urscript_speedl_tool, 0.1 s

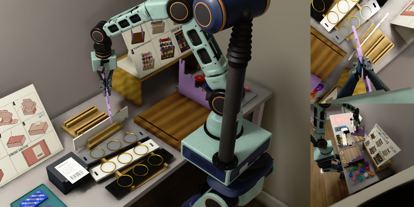R -213 1006 1407, -2 100 4, -98 -1 -21, 5. Base. Camera 1206, -1 61 79, 100 1 0

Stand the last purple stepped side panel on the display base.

speedl(in_tool([0.040, -0.056, 0.013, -0.05, 0.00, -0.50]), a=5)
rq_move(255)
set_base([0.000, 0.000, 0.00])
